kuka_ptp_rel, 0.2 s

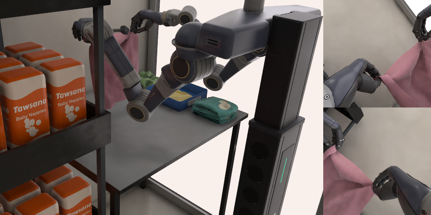R joints 3 48 -26 108 13 -73 13, 581 -9 1173, 58 26 -77, 70 32 64, 0, tips 16 44 122, 22 56 126, 5 54 124, -13 51 122, -28 53 109. L joints 1 47 24 108 31 -90 -29, 580 231 1172, 60 -22 -77, -72 27 -64, 0, tips 15 -44 122, 21 -57 125, 4 -58 125, -13 -53 122, -28 -55 110. Torso joints 594. Base. Camera -556 1014 1560, 61 -66 -44, -71 -70 6

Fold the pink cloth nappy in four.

; hold
